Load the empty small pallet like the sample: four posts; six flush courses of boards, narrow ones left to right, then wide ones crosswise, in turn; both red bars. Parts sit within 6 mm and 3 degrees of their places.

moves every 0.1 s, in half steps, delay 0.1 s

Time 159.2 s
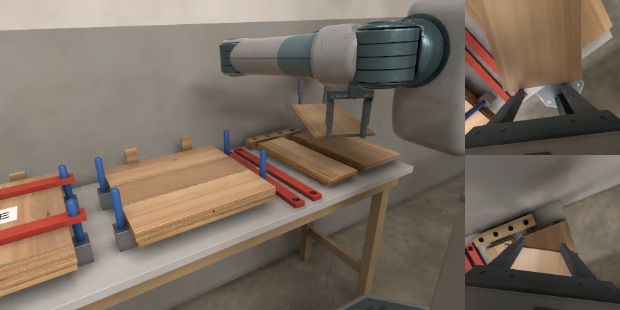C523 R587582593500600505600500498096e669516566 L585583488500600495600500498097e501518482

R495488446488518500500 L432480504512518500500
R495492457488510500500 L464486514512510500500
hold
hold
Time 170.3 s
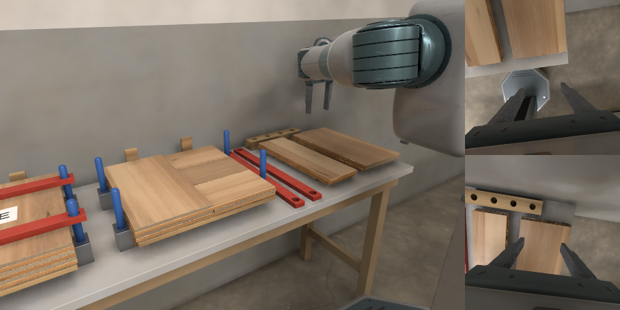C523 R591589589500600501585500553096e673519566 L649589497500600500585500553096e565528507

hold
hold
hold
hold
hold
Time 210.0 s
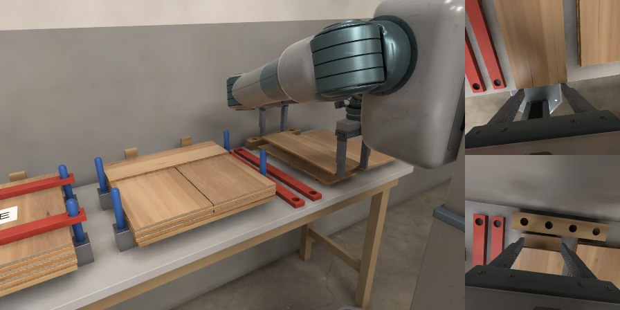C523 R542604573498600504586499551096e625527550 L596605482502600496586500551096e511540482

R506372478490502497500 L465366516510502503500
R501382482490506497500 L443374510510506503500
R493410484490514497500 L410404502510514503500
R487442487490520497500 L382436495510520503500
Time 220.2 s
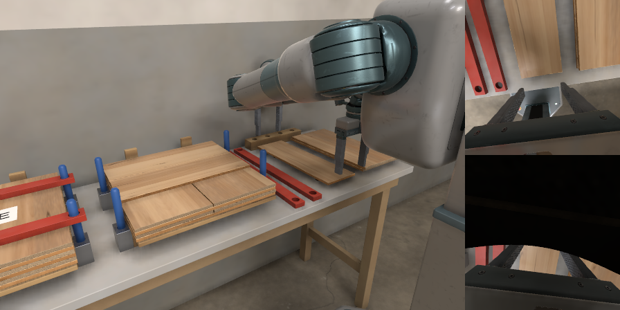C523 R538610579499600500585500552096e616530547 L595610484500600500586500551096e511544481

L498498499500498500500
hold
hold
hold
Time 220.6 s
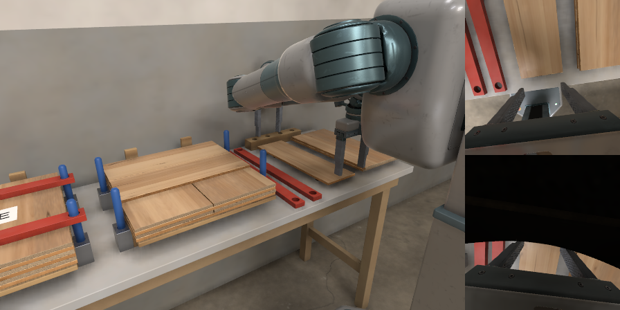C523 R538610579499600500585500552096e616530547 L595610484500600500585500552096e511545481

R507498488 L504504493
R514502473 L510510487
R526506453 L513516482
R537510434 L513518482
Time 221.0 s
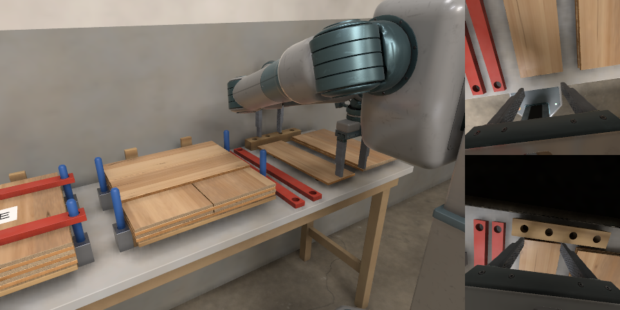C523 R540611575499600500586500552096e620531548 L596612483500600500585500552096e512546481

R548514419498498499500 L511520486502498501500
R549520413 L509522489
R543532423 L505524491
R532540442 L501524494
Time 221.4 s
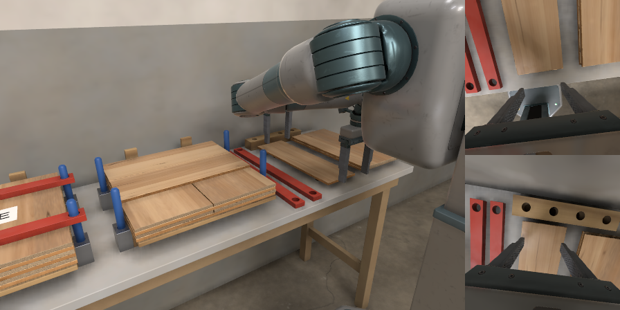C523 R548614562499600500585500553096e631533551 L598616481500600500585500553096e514549481

R518544466 L499516497
R507538484
R502524492
R502512492
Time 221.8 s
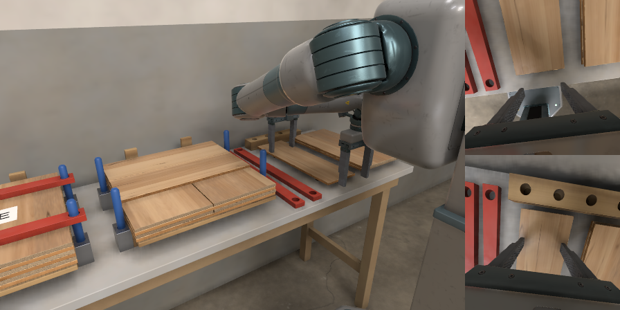C523 R550620558500600500585500552095e633537550 L598618481500600500585500553096e514550480

R508512486
R512512479
R516512472
R518512469
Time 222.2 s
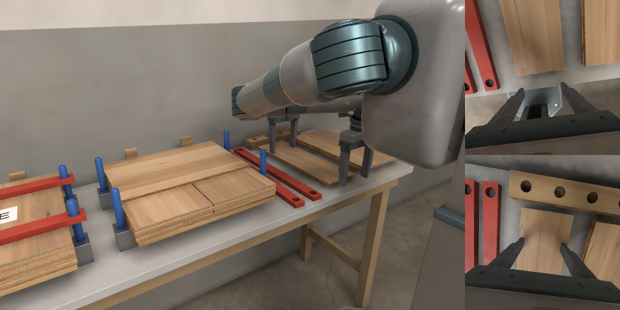C523 R551620556500600500585500553095e635537550 L598618481500600500585500553096e513551480

R519512472
R517512475
R513510482
R507504488
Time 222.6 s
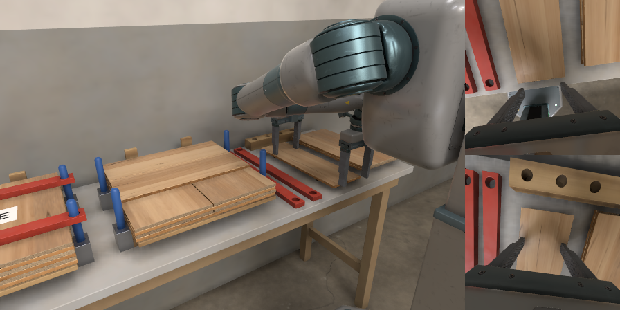C523 R554620552500600500585500552095e637537551 L598618481500600500585500553096e513551480

R505496491
R499486497
R486480520
R468480546
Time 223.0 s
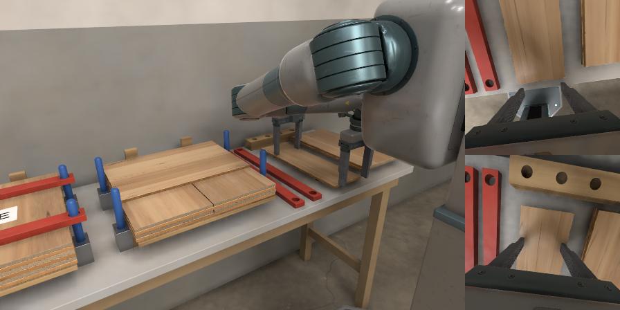C523 R554619552500600500585500553096e637536551 L598618481500600500585500553096e514551480

R455488568
R446496582
R445498584
R451498575
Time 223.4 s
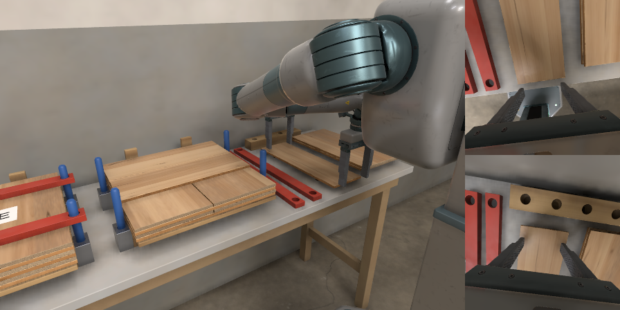C523 R545618566500600499585501553096e627535549 L598618481500600500585500553096e514550480

R462496559
R474496540
hold
R493498508
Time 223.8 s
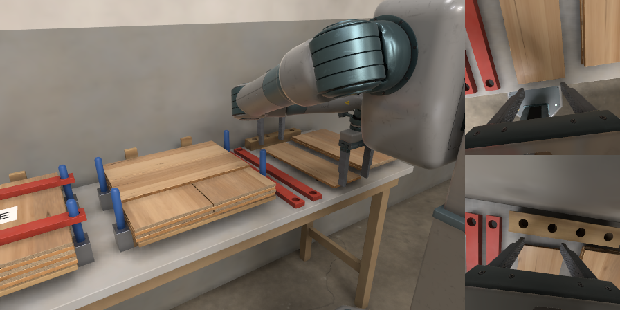C523 R540618574500600499585501553096e619535547 L598618481500600500585500553096e514550480

hold
hold
hold
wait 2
R501510498 L501510498
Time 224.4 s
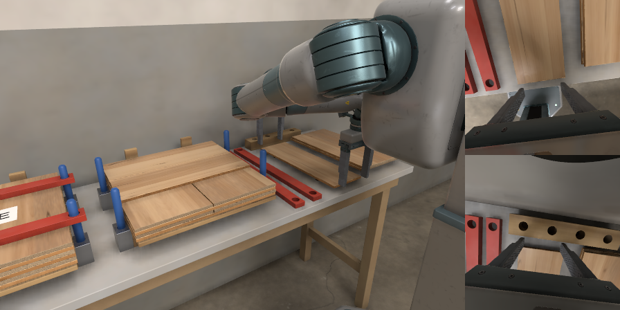C523 R539618575500600500585500553096e619535547 L598618481500600500585500553096e514550480

R503522499 L500522500e493506496
R503524495 L497526501
R504516493 L495518504
R504506489 L493508508
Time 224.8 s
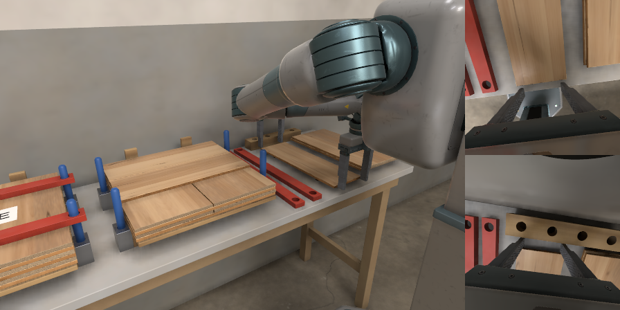C523 R540621574500600499585500553096e619537546 L597622482500600500585500553096e513552479

R509502485 L492502509
R512500479 L488500516
R514498476 L486498520
R513498475 L486498520
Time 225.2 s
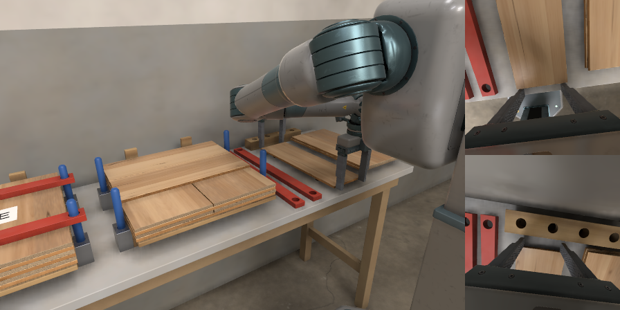C523 R541622573499600501585500552095e622537547 L597622483501600499585500552096e512551479

L485498521
hold
hold
R510490476 L484482523
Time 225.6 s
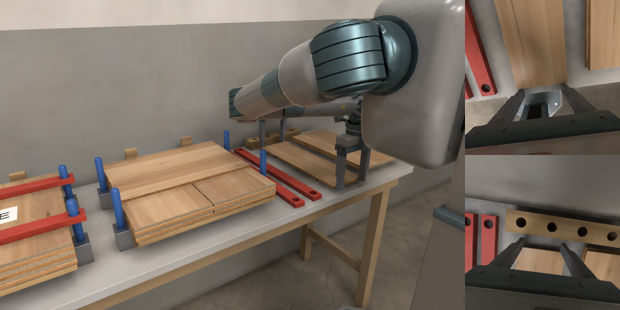C523 R541621573498600503585500552095e623536548 L597622483502600497585500552096e511552479

R510470476 L484462523
R510436476 L484428523
R510408476 L485402521
R510386476 L485378521
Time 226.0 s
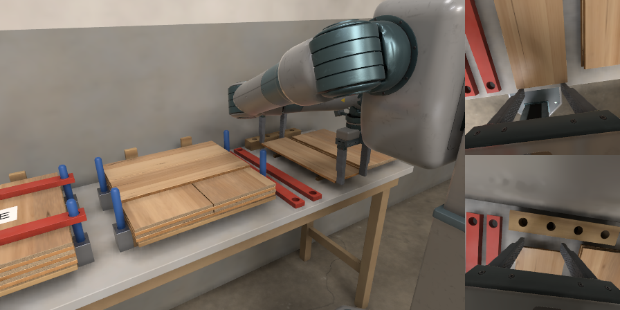C523 R541612573498600504585500552095e624531549 L597613483502600496585500552096e511547481

R510374476 L483368520e490410524
R511372478491500495500 L472364516507502504500e480402518
R510376480491504495500 L454370510508506502500
R511400486491514495500 L422392498510514503500
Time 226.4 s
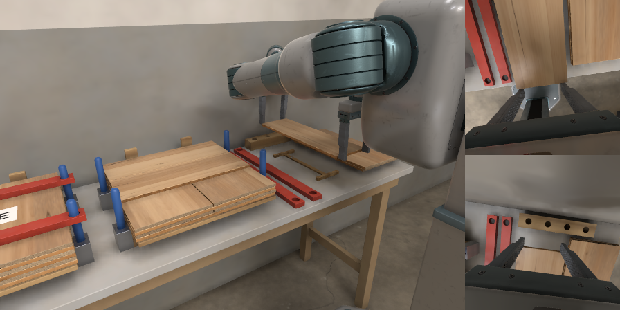C523 R541590574498600504586500551096e626519551 L595590482502600496586500550096e510532484

R510426487491522495500 L392420489510522503500
R512458488490530497500 L369452485510530503500
R511480486489532496500 L359476483510534503500
R512496479489534496500 L357490487510534503500
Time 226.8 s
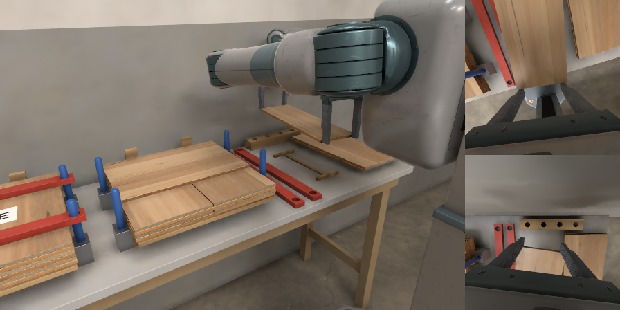C523 R542580577498600505595500533096e626514551 L577581476502600496595499533097e492525476

R510502471490534497500 L356494489511534504500
R510502464490534497500 L356494491511534504500
R508502456489534498500 L358492492510534503500
R506502448489532498500 L360492493511534502500
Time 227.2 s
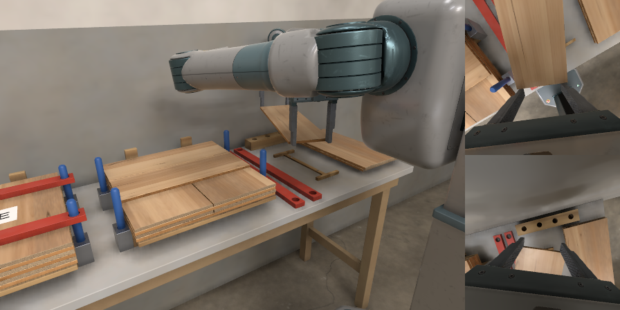C523 R544580576500600504600500508096e627514552 L553581471501600495600499508097e470524457

R504502442491532499500 L362494497511532502500
R501500436491532499500 L364494498511532502500e409484353
R498500429490534501500 L364494498511534502500
R497500419490534501500 L366492499512534500500
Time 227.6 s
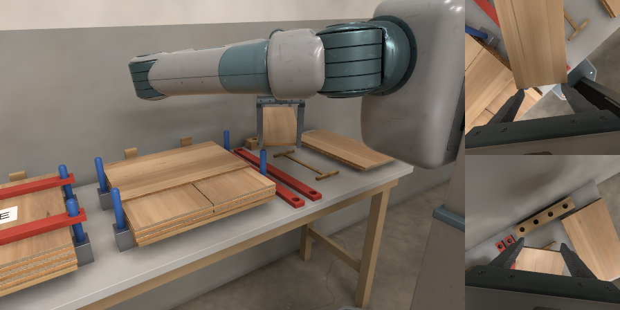C523 R545580571501600505599500484096e629514552 L529581466500600495599499484097e454522432

R494500413490534501500 L367492497512534500500
R488498402489532503500 L369492497512534500500
R483498395491532504500 L370494495510534499500
R481498384491534504500 L372494492510534499500
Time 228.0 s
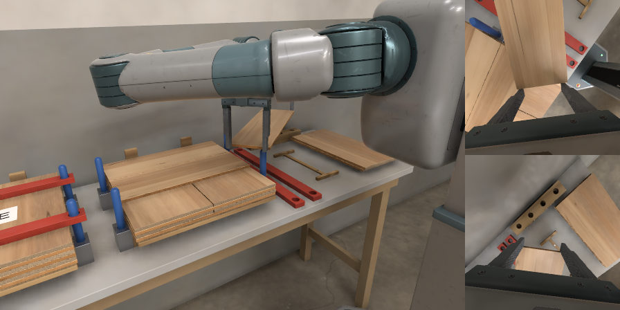C523 R546580560502600504592500462096e630515552 L505581462500600496592498462097e446521405

R477498375491534504500 L374494488510534499500e488484376
R471498364491534504500 L377494483510534499500e493482379
R467496357490532506500 L381492478510534499500
R463496348491532507500 L387494470508532498500
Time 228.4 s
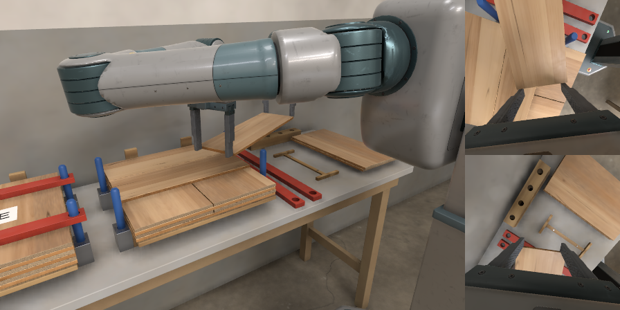C523 R543581542503600504581500441096e626516551 L481581456499600496581498441097e444518383

R459496343491530507500 L396494464508530498500
R457496342491528507500 L408494459509528496500
R454496342491524507500 L418494454509526496500
R452496341491522507500 L429494446507522497500
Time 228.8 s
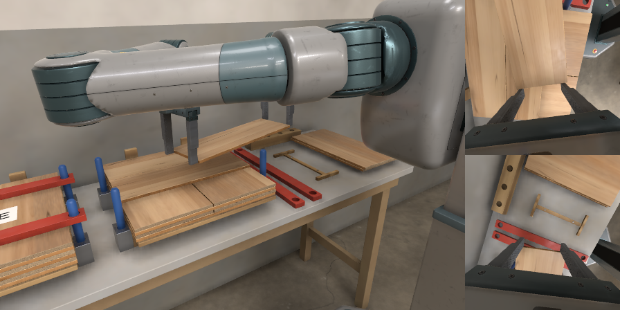C523 R539581519503600503568500427096e615517548 L461581447499600497568499427097e446516365

R451496343493520508500 L437496442507520497500
R450496345492518509500 L446496435505518496500
R450494345492516509500 L453496430506516494500
R449494347492514509500 L460496423506514494500
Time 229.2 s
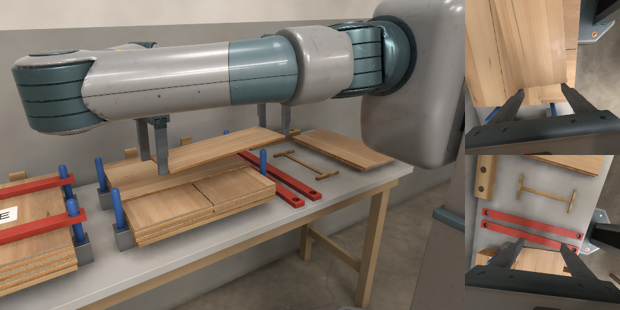C523 R533581496504600503559500419096e601518541 L447581433497600497559499419097e450514350

R450494349492512509500 L466496417506512494500
R450494356492508509500 L473496416506510494500
R453494367495508509500 L480496420504508493500
R459494389 L491496437
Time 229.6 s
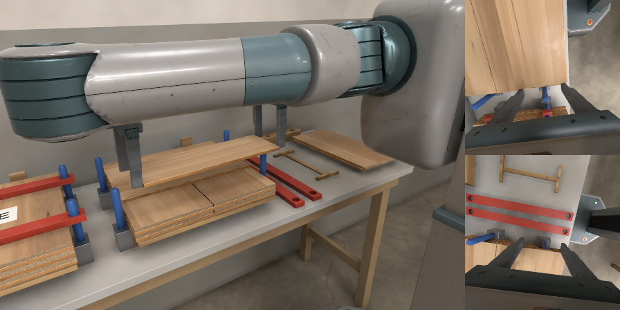C523 R527581473504600502554500416096e586519530 L438581416497600498554500416097e457510334

R466494417 L502498457504504493500
R473494447494502510500 L513498482
hold
hold
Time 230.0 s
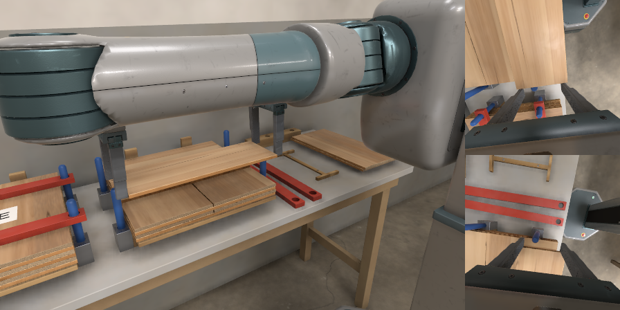C523 R525582465504600503552500415096e580519525 L435581409497600498552500415097e461508329

hold
hold
R482492483
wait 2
R483502485 L524508514
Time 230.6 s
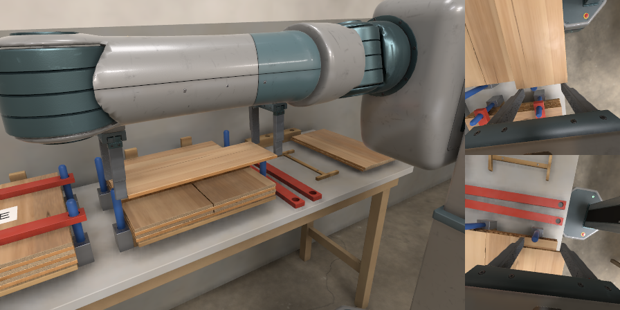C523 R525582464504600502552500415096e580519525 L435581409497600498552500415097e461508329

R483516485 L524520514
R485538486 L522542513
R489554487 L521558512
R491566488 L521570512
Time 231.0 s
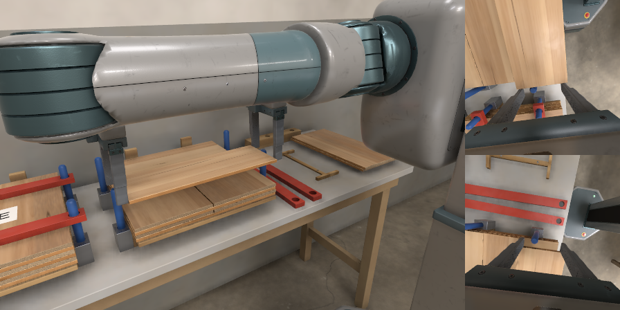C523 R525588464504600502552500415096e580523525 L435587409497600498552500415097e461509329

R493568489 L519572511
R492556490 L517560510
R492540490 L515542509
R489524496 L513526513
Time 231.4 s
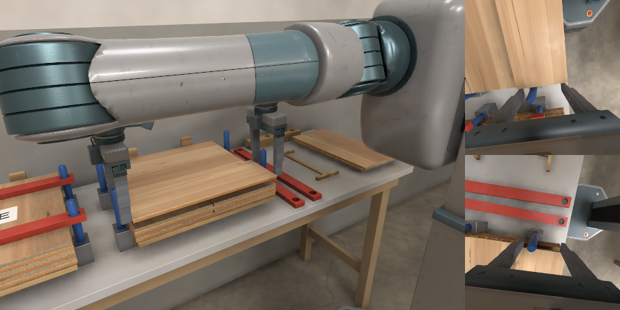C523 R525599464503600501552500415096e582530525 L435599409498600499552500415097e459510331

R487514499 L511516516
R486508501 L510510518
R488504497 L512506514
hold
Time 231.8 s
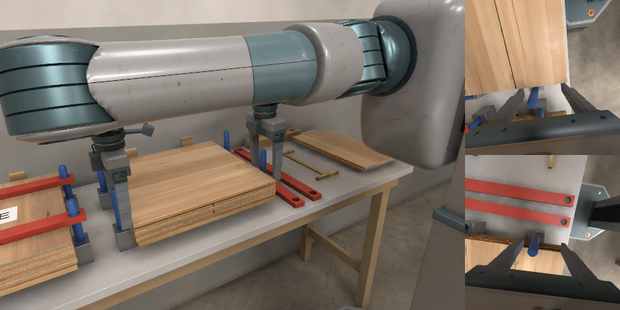C523 R525602466502600501552500415096e583532525 L434602410498600499552500415097e458510332

L515498509
hold
hold
R502494497 L503496502
R512488503 L493490496
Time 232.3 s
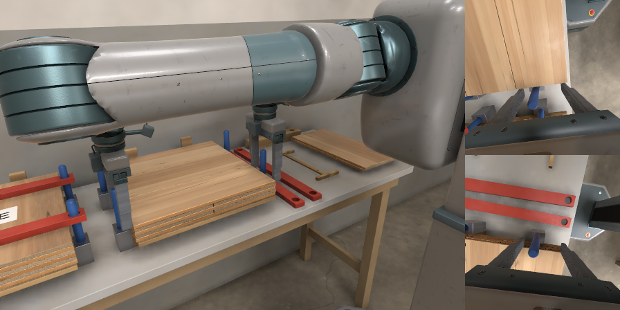C523 R525602466502600501552500415096e583532526 L434602410499600499552500415097e458510333

R513464505 L491464495e502502492
R512436507 L492434493501500498500e505498487
R507402504 L499402497e507498488
R506386513 L506386506
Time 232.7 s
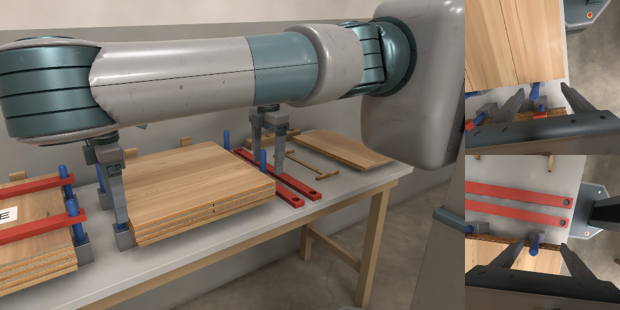C523 R526592467500600500552500415096e584526528 L433593410500600500552500415096e460510330

R514408548500496500500 L524408533500496500500
R523446590500492500500 L542444562500492500500
R530478622498488499500 L557478585498488499500
R534494634498486499500 L563492593498486499500
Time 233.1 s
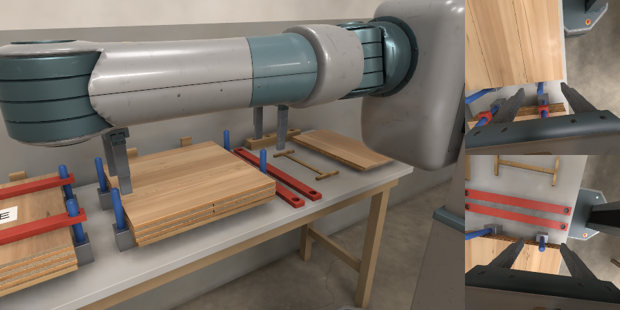C523 R529581479500600500555500417096e593519536 L438581418500600500555500417096e457511336

R534498634500484500500 L568498589500484500500
R533498632502484501500 L573498581500484500500
R534498630502482501500 L576498576500482500500e467512578
R533498632501480498500 L582498574500480500500e470510582
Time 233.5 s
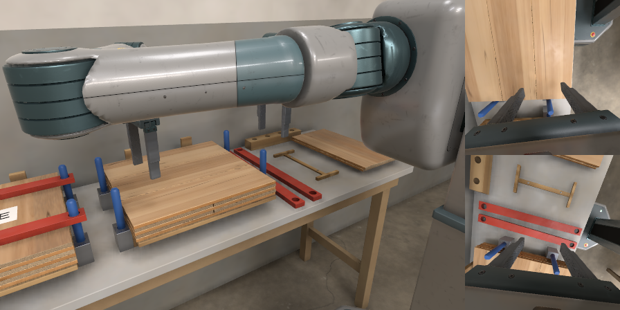C523 R535580503500600500563500423096e609518545 L450581433500600499563499423096e451514349

R534500634501478498500 L588498575500478500500
R534500634500478500500 L594500572500478500500
R535500633502476501500 L603500569500476500500
R533498632502474501500 L611498564501474498500
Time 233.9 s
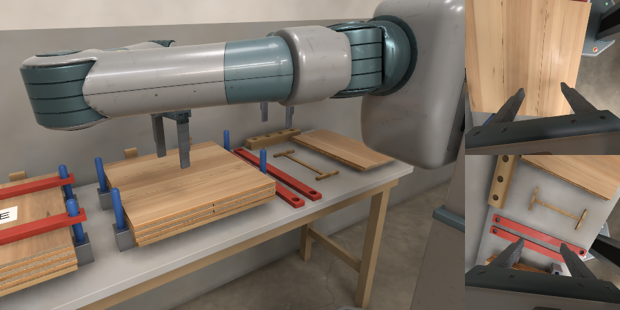C523 R540581527500600499573499432096e622517550 L466581447500600499573500432096e446516365

R533498629502472501500 L618498561501472498500
R529498627502470501500 L622498556501470498500e488512614
R527500619502468501500 L626500554500468500500
R526500613502468501500 L631498550500468500500
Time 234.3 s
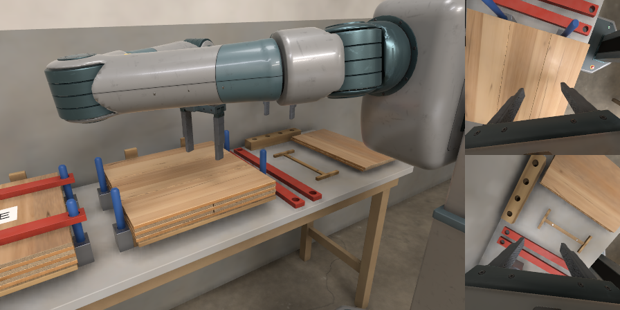C523 R545581549500600499584500446096e630517552 L486581457500600499584500446096e444518384

R525498603503468499500 L633498547500468500500
R522498597503468499500 L633498542501468498500
R519498586502466501500 L633498539501466498500
R516498579502466501500 L634500538501466498500e538512648
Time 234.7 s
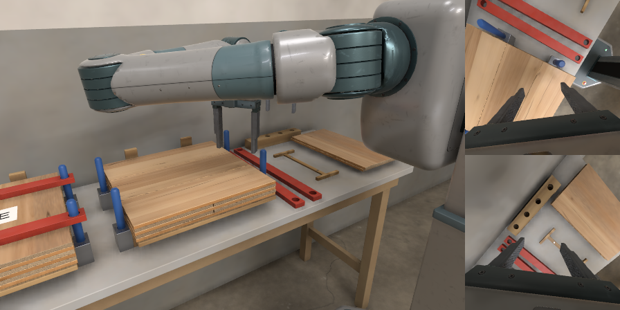C523 R549581567500600500593499464096e632516553 L509581465500600500593500464096e446522410

R515498572502468501500 L636500537501466498500e551510653
R515498565502468501500 L636498534500466500500e563508656
R513500557500468500500 L636498534500468500500e572510652
R512498551500466500500 L634498533500468500500
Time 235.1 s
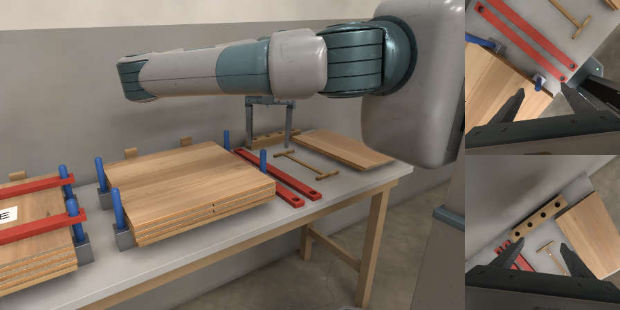C523 R551581579500600499599500483096e632515553 L533581472500600500599500483096e457523437

R508498545503466499500 L634498533501466498500
R510498538503466499500 L635500531501466498500
R509498531502468501500 L635500531501466498500
R508498526500468500500 L634500533501466498500
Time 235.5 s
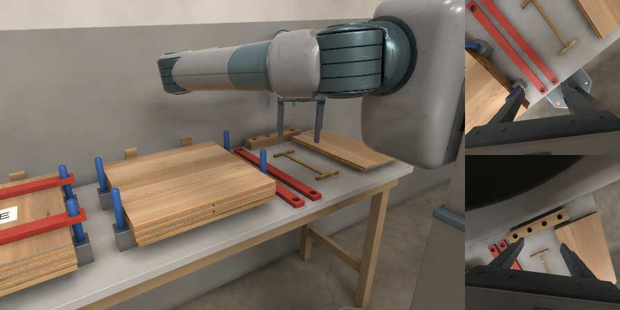C523 R552581586500600500600500504096e631515553 L556581478500600500600500503096e475525462

R508498518500468500500 L633498535501466498500
R508498514500466500500 L633498535501466498500
R507498509502466501500 L632498537501466498500
R507498504502466501500 L632500537500466500500e623492571
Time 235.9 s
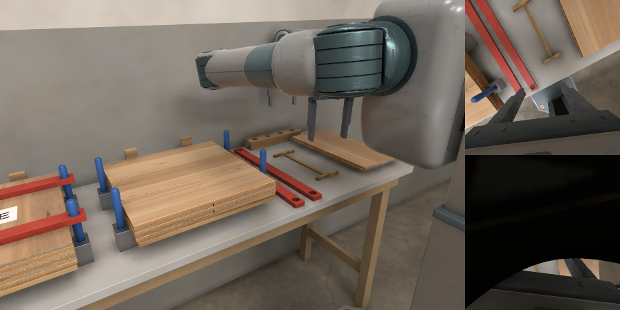C523 R554581590500600499597500524096e630515553 L579581484500600499597500524096e496526479

R508498498502466501500 L631500538500466500500e618464563
R511498493501466498500 L630498540503466499500e619458554
R512500488501468498500 L624498541503468499500e613470544
R509498485500470500500 L614498540503470499500e608490534
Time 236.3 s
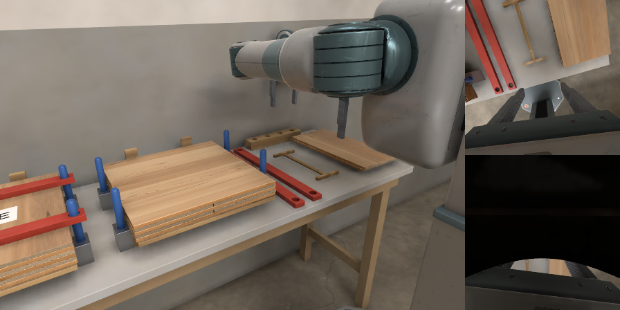C523 R555581589500600500590500544096e632514553 L602582492499600499590501544096e519520489

R506498485500476500500 L588500532501476498500
R504496489500482500500 L563498523501482498500
L532498512
hold
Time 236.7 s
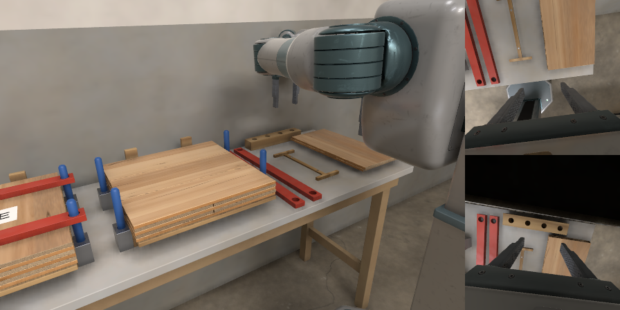C523 R556582588500600500584500554096e634515553 L615582497499600499584501554096e532520493

hold
hold
hold
B500499499
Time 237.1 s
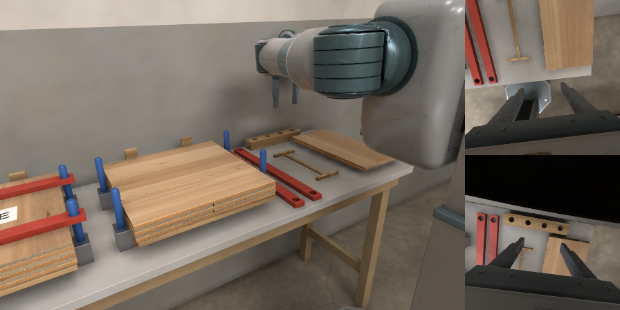C523 R556582588500600500584500554096e634515553 L616582497500600500584500554096e532520493

B500491498
B500477496
B500462495
B499453493
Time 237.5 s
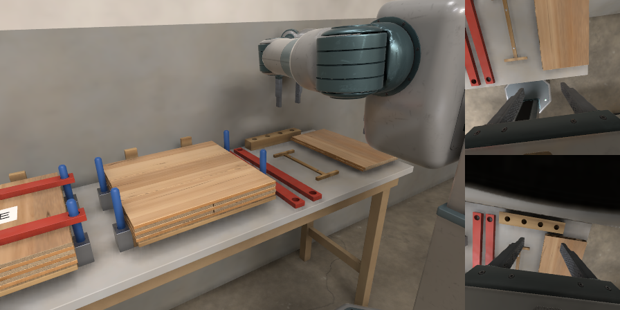C523 R565581592501600500584499554096e643515558 L623581500501600500584500554096e540520498

B499452492
L504498498 B500459493
B500472496
B500488498
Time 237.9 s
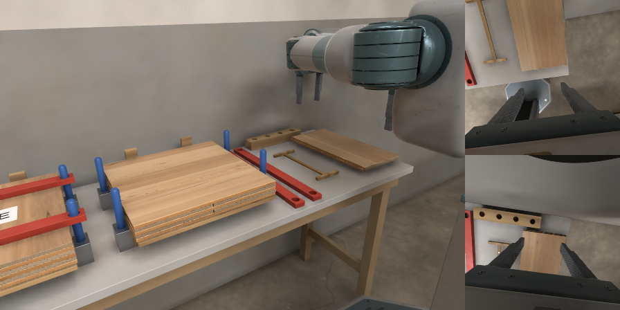C523 R586582603499600500586501552096e662515566 L643582510499600499586501552096e557520508

hold
hold
hold
hold
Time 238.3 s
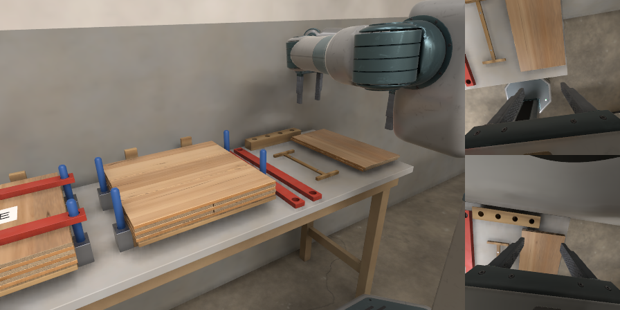C523 R584581602500600500585499552096e661515566 L641581509500600500585500552096e557520508

hold
hold
hold
hold
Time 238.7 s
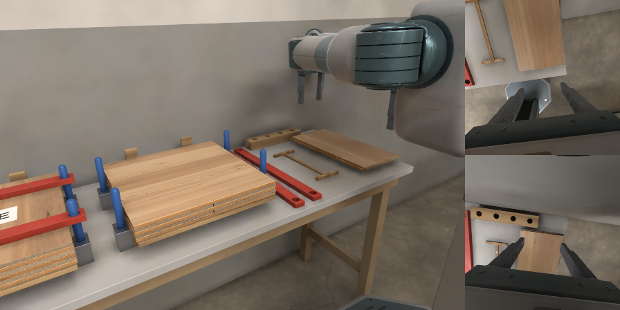C523 R585582602500600500586500552096e662515566 L642582510500600500586500552096e558520508

hold
hold
hold
hold
